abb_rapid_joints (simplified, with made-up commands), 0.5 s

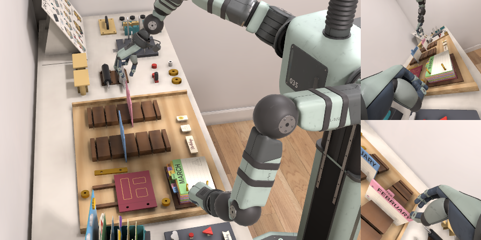R joints 119 42 -57 81 -60 8 -20, 397 -607 158, 7 8 -99, 97 -26 5, 18, tips 12 24 105, 20 55 106, 5 55 105, -8 34 55. L joints 104 -7 -10 92 -65 -1 -56, 423 11 101, -21 -32 -92, -30 92 -25, 0, tips 18 -37 68, 14 -41 105, 5 -36 63, -8 -34 56. Torso joints 813. Base. Camera 905 812 1087, -36 -71 -60, -89 45 1
T_ROB_R: MoveAbsJ [118.7,42.4,-57.1,81.4,-59.6,7.8,-20.0], v10, fine, tool0;
T_ROB_R: g_MoveTo 17.8;
T_ROB_R: Set_thumb [12.5,24.2,104.6];
T_ROB_R: Set_index [20.1,54.5,105.6];
T_ROB_R: Set_middle [5.3,54.7,105.1];
T_ROB_R: Set_ring [-8.3,33.8,55.0];
T_ROB_L: MoveAbsJ [103.6,-6.5,-10.0,92.1,-64.9,-1.0,-55.6], v10, fine, tool0;
T_ROB_L: g_MoveTo 0.0;
T_ROB_L: Set_thumb [17.9,-37.1,67.8];
T_ROB_L: Set_index [14.3,-40.6,104.7];
T_ROB_L: Set_middle [5.3,-36.3,62.8];
T_ROB_L: Set_ring [-8.2,-33.9,56.1];
Set_torso [813.2];
Set_base [0.0,0.0,0.0];

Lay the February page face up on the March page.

T_ROB_R: MoveAbsJ [116.2,45.4,-54.2,79.0,-59.3,9.4,-21.4], v40, fine, tool0;
T_ROB_R: g_MoveTo 17.9;
T_ROB_R: Set_thumb [12.2,23.8,104.6];
T_ROB_R: Set_index [20.1,54.5,104.8];
T_ROB_R: Set_middle [5.3,54.7,105.0];
T_ROB_R: Set_ring [-8.3,33.8,55.1];
T_ROB_L: Set_thumb [18.6,-37.0,68.2];
T_ROB_L: Set_index [13.7,-40.3,104.7];
T_ROB_L: Set_middle [5.4,-36.1,63.2];
T_ROB_L: Set_ring [-8.0,-34.1,55.6];
